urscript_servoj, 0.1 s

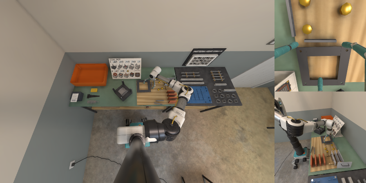R joints 67 43 -86 89 78 -71 -101, 610 -215 861, 0 14 -99, -84 54 8, 137, tips 0 -75 199, 65 38 200, -65 37 200. Torso joints 474. Base. Camera 36 -13 1975, 39 -2 -92, -7 -100 0
servoj([1.1641, 0.7452, -1.5062, 1.5458, 1.3677, -1.2453, -1.7664])
rq_move(55)
set_thumb([0.000, -0.075, 0.199])
set_index([0.065, 0.038, 0.200])
set_middle([-0.065, 0.037, 0.200])
set_torso([0.474])
set_base([0.000, 0.000, 0.0000])

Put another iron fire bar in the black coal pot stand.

servoj([1.1254, 0.7204, -1.5155, 1.4949, 1.3452, -1.2041, -1.7863])
rq_move(56)
set_thumb([0.000, -0.076, 0.199])
set_index([0.064, 0.037, 0.200])
set_base([0.000, 0.000, 0.0002])
